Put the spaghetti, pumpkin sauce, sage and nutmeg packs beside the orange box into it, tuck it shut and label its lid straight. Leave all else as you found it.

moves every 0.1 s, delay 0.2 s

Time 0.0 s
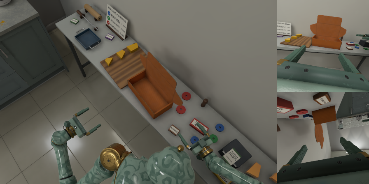C561 R564768342451508587413503450110e645750248 L433768360578507562561510421110e415783261

hold
R500498500 L500498500
R500493499e498497497 L500493499e499496500
R499487499e497493495 L499487499e498490499
R499481498e495487493 L499482498501500500500e496485498
R499477499501500500500e495482494 L499479499e495482498
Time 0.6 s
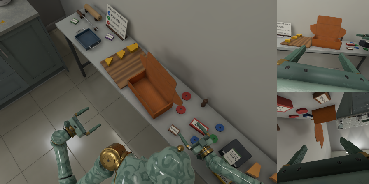C561 R564766342451508587413503450110e645750248 L433766360578507562561510421110e414782261

R500473499e495477494 L500474499e493481499
R500473500e496477495 L500474499e493481500
R500477500e496479495 L500477500e494482500
R499479500e495480495 L500478500e495482499
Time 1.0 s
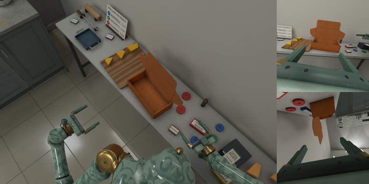C561 R564755341451507587413503450110e643742245 L433756360578507562561511421110e412775260

R500479499e495480495 L500479500e495481499
R500478499e496479495 L500478499e495481499
R500480500e496480496 L500480500e496482499
R500479501e496480496 L500479500e496482500
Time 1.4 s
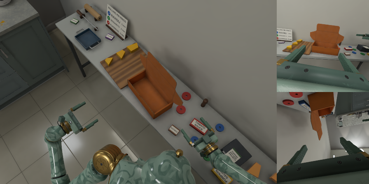C561 R564746341451507587413503450110e641733243 L433746360578507562561511421110e410767260

R500478500e496479496 L500478500e495481500
R500480499e496480496 L500479499e496481499
R500481500e496481496 L500480500e496481499
R500478500e496479497 L500479500e496480500
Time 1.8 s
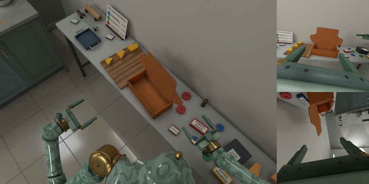C561 R564737341451507587413503450110e639724241 L433737360578507562561511421110e408759260

R500479500e496479496 L500480500e496480499
R500479500e496479497 L500479500e496480500
R500479500e496480497 L500478500e496480500
R501479500499500500500e497479497 L500478500e496479500
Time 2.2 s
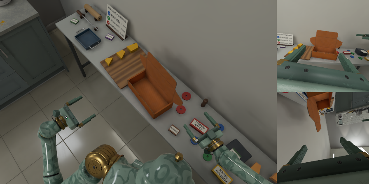C561 R564729341451507587413503450110e637716240 L433729360578507562561511422110e406751260

R501482500e497481497 L501481500e496480499
R500486500e496486497 L501486500e498482499
R500491501e497492498 L500491500499500500500e499487499
hold
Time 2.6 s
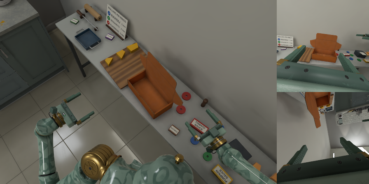C561 R564720342450508587413503450110e636707238 L433720360578507562561511421110e404743260

R500500500 L500499500
hold
hold
hold
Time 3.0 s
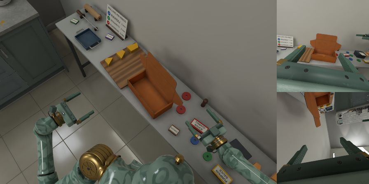C561 R564719342451508587413503450110e635705238 L433719360578507562561510421110e404739259

hold
B499505496
B498512491
B498519485
B497526480
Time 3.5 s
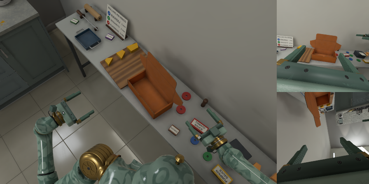C561 R564719342451508587413502451110e634705238 L433719361579507561560510421110e403739260

B496532475
B495537471
B495541468
B495545466
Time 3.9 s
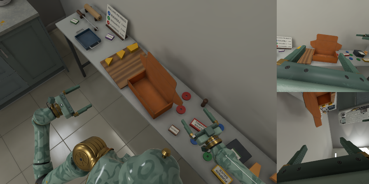C561 R559719343457508590410503456110e625705235 L430719371582507556555510417110e395739270

B495547464
B495547464
B495545464
B495544466
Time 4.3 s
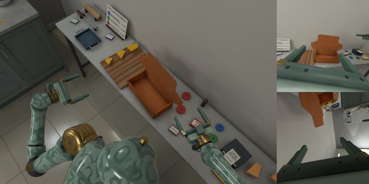C561 R552719346466508594406503466110e606705231 L426719386588507547547510412110e382739289

B495541469
B495536472
B496531475
B497525480
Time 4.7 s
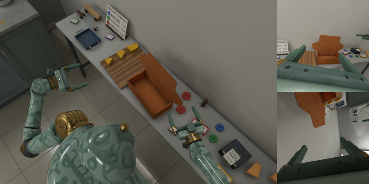C561 R545719349475508597403503475110e588705230 L424719402592507539538510408110e370739310

B498518486
B498511492
hold
hold
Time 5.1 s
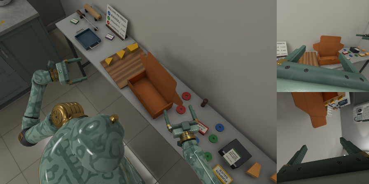C561 R542719351481508598402503480110e577705229 L424719410594507534533510406110e364739323

hold
hold
hold
hold
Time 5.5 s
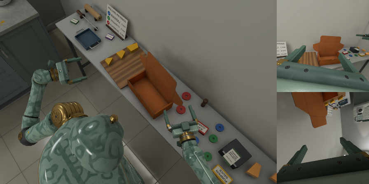C561 R542719350481508598402503481110e576705229 L424719410594507533533510406110e364739324

hold
hold
L500500500
hold
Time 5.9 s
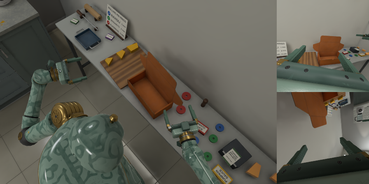C561 R542719350481508598402503481110e576705229 L424719410594507533533510406110e364739324

hold
R505505492502497493500 L506499502495502497500
R513514482505494482494 L514500505487506493497
R520522473508491472500 L523500509480508489500
R525528468509488466496 L528500511475508485497
R527531465508488463500 L532502511472506482500
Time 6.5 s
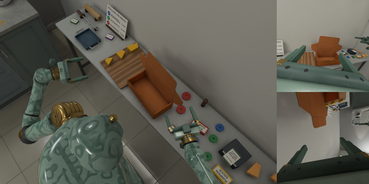C561 R544722347478507597404515477104e574708224 L426719411596505529529500404107e363740327

R527530466508488462497 L534504510471504481500
R525527468507487463500 L534505508470501481500
R525525471506486464497 L534508507470498482495
R524523473505486465500 L534511503471495483500
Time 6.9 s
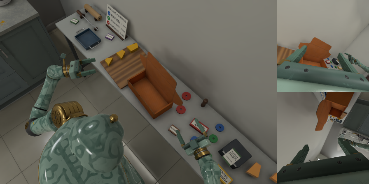C561 R554734332465512593430563466097e565723210 L439720416598491520514458411104e367744337

R523522474504486466497 L535514499471494484496
R523521475503486467500 L536518494469494485500
R523520477502486469496 L538522489468494487497
R522519479501485470500 L540526483469496491500
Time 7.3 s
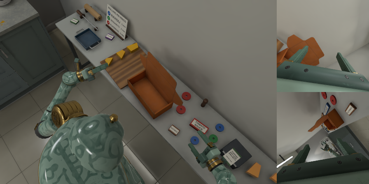C561 R564744320457527586479590461091e562725206 L454724417593478531502422438095e376752335

R521519480500484470500 L540529477471499495497
R521518481499484472500 L539530472475502500500
R520517481498484473495 L538530469479505504497
R520517482497484474500 L537530465483508509500
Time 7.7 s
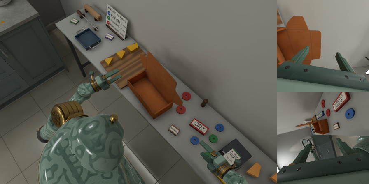C561 R574753310455546576529589464087e563723206 L472735411588483544492403479089e377752331

R520517483496484475497 L535530464488510512500
R520516484495483476500 L533530464492511516500
R519516484494482477500 L532527464497511517496
R519515484493482478500 L529526465501511519500
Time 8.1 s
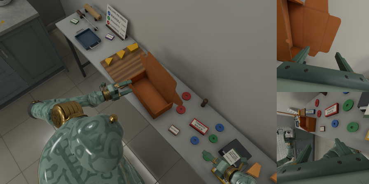C561 R582760302459565563567569473079e565721208 L488747397593503537502400504086e367735361

R518515485493482479495 L528525466504511520500
R518515486492482481500 L528523466508510521500
R518515486491482482500 L529521465510510522500
R519514486490481482500 L529520465512510522500
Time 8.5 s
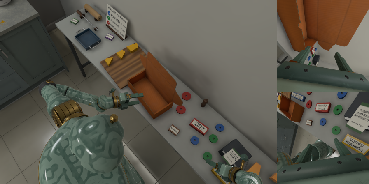C561 R591767295468583546591541490074e567720211 L501759382593527524527404503082e380729384

R518514487490481483500 L528519466514509522497
R517515488489481484500 L527518467516508521500
R517515488488481485500 L526516469518507521500
R517514488487481487500 L526514471519506520500
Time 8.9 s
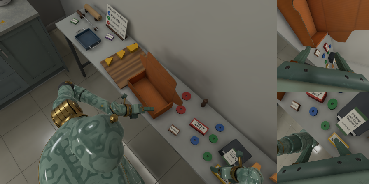C561 R598773289480594526598517513074e568720216 L513768369584551521554418482079e401741387

R518514488487482487500 L526513472521505519500
R517515489486482488500 L526512473523504518500
R516515490485482489500 L526510474523504516500
R514513492487484491500 L527508475523505515500
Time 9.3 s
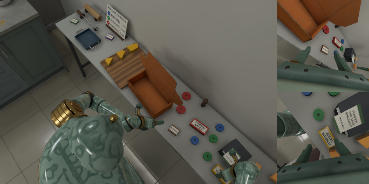C561 R606780284495600504592503538074e569721221 L524775356568566532572446457079e427754377

R511510493490488493500 L527507475524505515500
R506506496493493496500 L523505478522504512500
L518503483517503509500
L510501491509502505500e518495489
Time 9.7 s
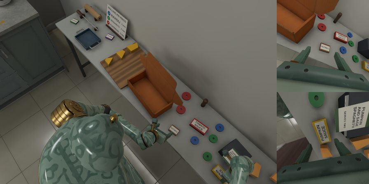C561 R612785280508599486581501558074e570723227 L536779345555566551578482440079e449759360

L503500496503501501500
hold
hold
L505510506
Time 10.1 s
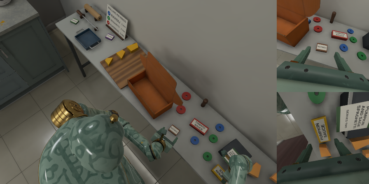C561 R612786280510598483580502560074e570723228 L541780340551562560577499436079e458757353

L511520512500499501500
L512522513
L509518510
L504510506
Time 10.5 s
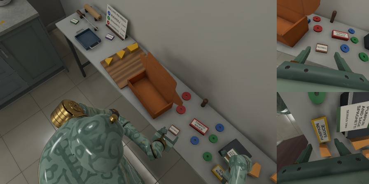C561 R612786280510598483580502560074e570723228 L543785343551562560577499436079e459756354

L501503502
hold
hold
hold
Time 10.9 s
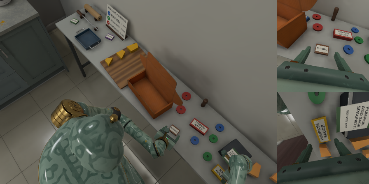C561 R612786280510598483580502560074e570723228 L546790345550562560577499436079e461755356

hold
R500511500500499499500 L504509505
R501524501501498499500 L508518510500499500500
R501530501 L510521514
R502528500500499500500 L511520513
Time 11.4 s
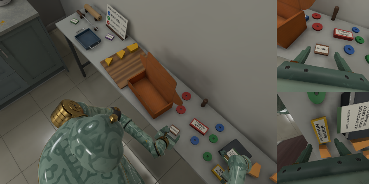C561 R612789280511598484580502561074e569724228 L547792347550562560577499436079e461754356

R501524499500499500500 L510516512
R501518498 L508512510
R501509498 L504506506
R500503499
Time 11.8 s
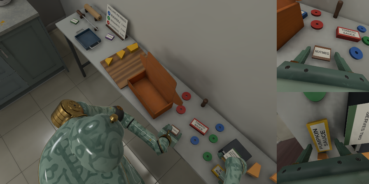C561 R613801280510598484579502562074e567729231 L552800352550562561578499437079e465752357

hold
R500499500500500500474 L499500501500500500477
R500499500
hold
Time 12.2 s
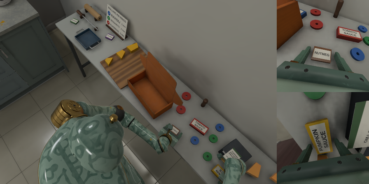C561 R613802279511598484579502562071e567730232 L552801353550562560577499437079e465751357

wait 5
R499498500
hold
hold
L500500500
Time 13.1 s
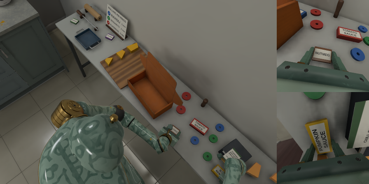C561 R613802279510598484579502562052e567730232 L552801353550562560577499437058e465751357

hold
R500497501 L500498499
R499484501 L498485498
R499470501500499499500 L496470498
R498464499501494497500 L492461505499500501500
R498467498502489495500 L487458515498501503500e490496521
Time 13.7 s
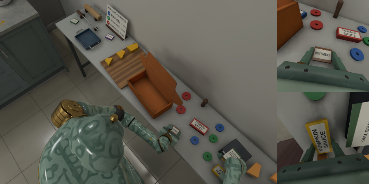C561 R613800280511598484578502562052e567729231 L552799353550562560577499437058e465752358

R498475498502485493500 L482460526497502505500
R498483498501483492500 L479465534496503505500
R498487499500483491500 L476472540495504504500
R498488500500484490500 L474477543494504503500
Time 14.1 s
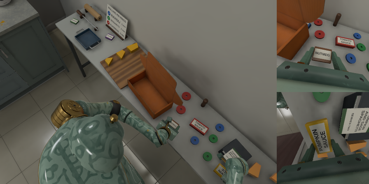C561 R613787279520597488569495572052e568724223 L547782358549566558576500435058e460750366

R498489501499484488500 L473483546494505503500
R499489502499485488500 L473488546495505503500
R498489504498485488500 L473492548495505502500
R497489506497486487500 L473495547495505502500
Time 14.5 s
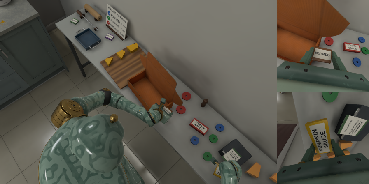C561 R612782279536593494547487587052e567723215 L537772376549572549572498430058e447745382

R496488508497486486500 L473498548496506502500
R495486511497487486500 L473499549497506502500
R492482514496488486500 L474501549498505502500
R489479517495489486500 L474501550498504502500
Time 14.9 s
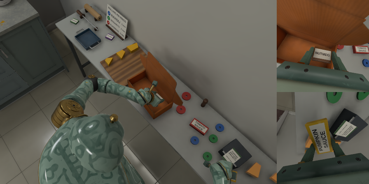C561 R612777282554584500525484596052e566722212 L526769396551576540565496425058e429734396

R488478517496491488500 L474502549499504503500
R489481515497493491500 L475502548500504503500
R493488509498497495500 L480502540500503502500
L486501529501502502500
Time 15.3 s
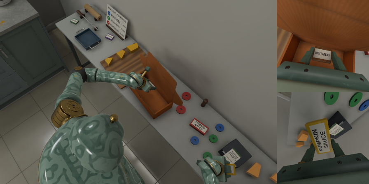C561 R608769288568573505506488599052e566723214 L515769417551579535560496420058e415724402

L492500515
L497500505
hold
hold
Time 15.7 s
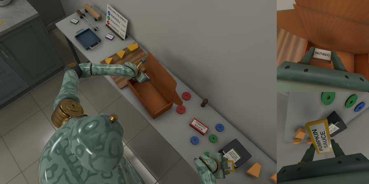C561 R606767291571570506502489599052e567724216 L509770431550580534557499418058e410719403

R500499500
hold
hold
R500500499
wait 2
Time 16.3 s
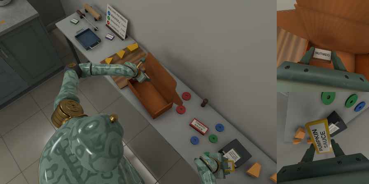C561 R606767291571570506503489599052e567724216 L509770431550580534557499418058e410719403

R499499500
hold
L501507500
L502520501
L504534503
L505543504
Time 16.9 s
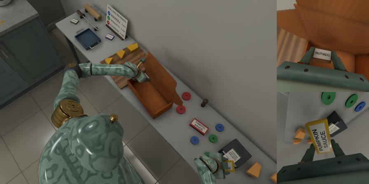C561 R606767291571570506503489599052e566724216 L510771431550580534557499418058e411720403

L506545504
L504541503
L502532501
L499524499
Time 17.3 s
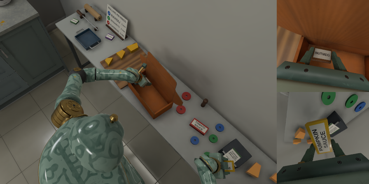C561 R606767291571570506503489599052e566724216 L512788432550580534558499418058e415727400

L499514499500500500513
hold
L499502500
hold
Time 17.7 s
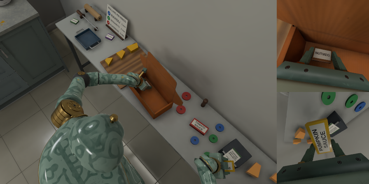C561 R606767291571570506503489599052e566724216 L512798433550580534557499418071e418732398

hold
hold
hold
R495487507499494500500 L498487498
R490475515497488501500 L496472497
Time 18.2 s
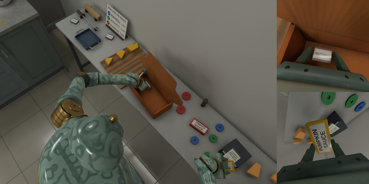C561 R606767291571570506503489599052e566724216 L512799433550580534558499418071e418732397

R489472517495485502500 L495460497
R490476516495482502500 L494454498500500499503
R493482513496481501500 L489455502500501496500
R495488510497480500500 L482458506501502493506
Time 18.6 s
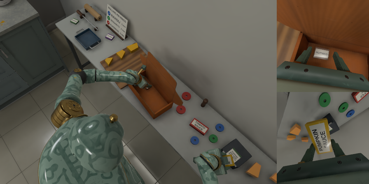C561 R603758297568572514485494599052e568721217 L511787432550580534557499418071e415728400

R496494509498481498500 L472464509504502491500
R497498508499481496500 L466470512506500491500
R497500506499485496500 L470478510506499494500
R498501505500489496500 L478484507505498497500
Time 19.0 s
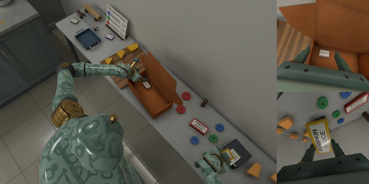C561 R601754302562573530458499591052e569717214 L501770434558573536556497417080e402717402

R499501503500494498500 L488492503
hold
hold
hold
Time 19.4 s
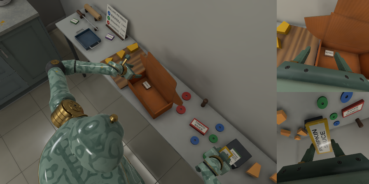C561 R601755303560570538446501584052e568716211 L494764437561568541557499418080e392709401

L500499500 B500501500
B500504499
B499508498
R499498500 B499513498
B499517497
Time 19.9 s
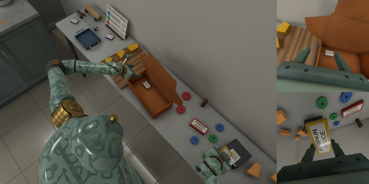C561 R601755304560571538446501584052e568716211 L494764437561568541557499418080e391709401

B498521496
B498525496
B498530495
B497534494
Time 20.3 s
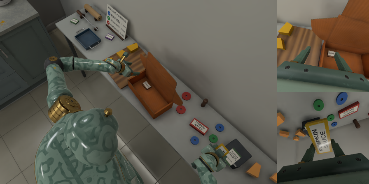C561 R596755307560571537447501585052e563716215 L490764442561568541556499417080e388709407

B497537493
B497540493
B497543492
B496546492
